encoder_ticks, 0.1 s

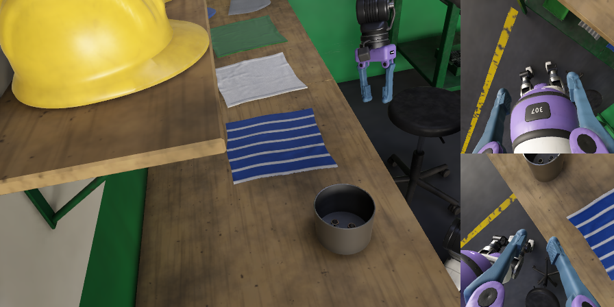R joints 45 108 -39 120 -67 68 -156, 374 -445 218, 31 25 -92, -9 -95 -29, 38. L joints 112 4 -82 91 -68 99 -90, 373 -55 303, 0 0 -100, 0 -100 0, 100. Torso joints 245. Camera 1193 -126 812, -51 -56 -65, -63 76 -16
2556,3271,1607,3410,1290,2826,271,38,3317,2088,1118,3079,1273,3171,1029,100,245

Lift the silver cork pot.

2533,3216,1576,3386,1223,2714,328,38,3317,2088,1118,3079,1273,3171,1029,100,245
